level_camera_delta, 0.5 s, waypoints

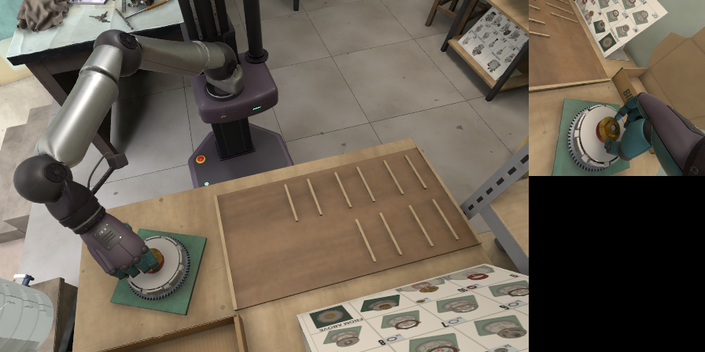R -278 597 194, -1 100 0, 76 0 -64, 24, tips 15 20 124, 15 74 125, 6 43 74, -10 41 66, -22 39 59. Camera 689, -5 84 54, 100 6 0

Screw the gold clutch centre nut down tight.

R502502499500474499499t500500500i500500500m500500500r500500500l501500499
